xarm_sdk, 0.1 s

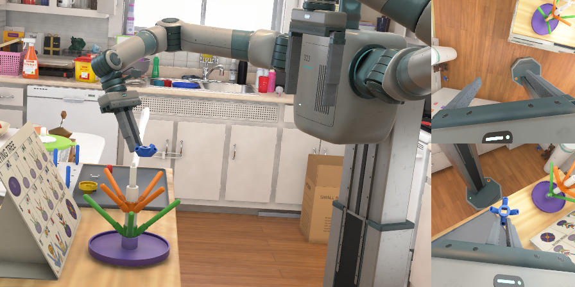R 531 -285 1073, -26 42 -87, 85 52 0, 15. L 402 379 1343, 0 0 -100, 0 -100 0, 128. Camera 1136 1488 1519, -43 -88 -22, -90 42 9
right.set_servo_cartesian([531.2, -285.0, 1072.9, -179.8, -29.9, 121.4])
right.set_gripper_position(100)
left.set_servo_cartesian([402.5, 379.1, 1343.4, -179.9, 0.1, 0.1])
left.set_gripper_position(850)

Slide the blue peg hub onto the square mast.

right.set_servo_cartesian([558.0, -224.3, 1108.0, -179.8, -30.4, 108.9])
right.set_gripper_position(2)
left.set_servo_cartesian([402.5, 379.5, 1343.2, -180.0, 0.0, 0.1])
